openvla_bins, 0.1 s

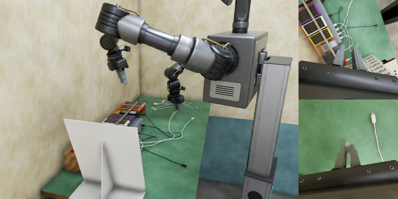R 204 69 1795, 18 82 54, 80 19 -57, 11. L -123 -89 1205, 26 84 48, 57 27 -78, 20. Base. Camera 732, 0 -94 -33

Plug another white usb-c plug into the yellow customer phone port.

120 130 115 130 161 139 0 128 128 128 128 128 128 46 128 128 128
